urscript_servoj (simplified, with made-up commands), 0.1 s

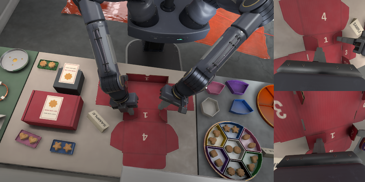R joints 24 53 22 79 -22 40 6, 600 -214 22, 20 35 -91, 5 93 37, 0. L joints -10 64 21 68 -27 45 22, 588 -83 67, 12 -38 -92, -26 -90 34, 0. Torso joints 384. Base. Camera 860 -251 811, -42 7 -90, 2 100 7
right: servoj([0.4128, 0.9283, 0.3783, 1.3769, -0.3758, 0.7049, 0.1098])
right: rq_move(255)
left: servoj([-0.1792, 1.1209, 0.3658, 1.1865, -0.4696, 0.7868, 0.3798])
left: rq_move(255)
set_torso([0.384])
set_base([0.000, 0.000, 0.0000])

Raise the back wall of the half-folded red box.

right: servoj([0.4117, 0.9379, 0.3743, 1.3776, -0.3790, 0.6931, 0.1112])
left: servoj([-0.1880, 1.0933, 0.3973, 1.2277, -0.4966, 0.8193, 0.2738])
left: rq_move(162)
set_base([0.000, 0.000, 0.0002])
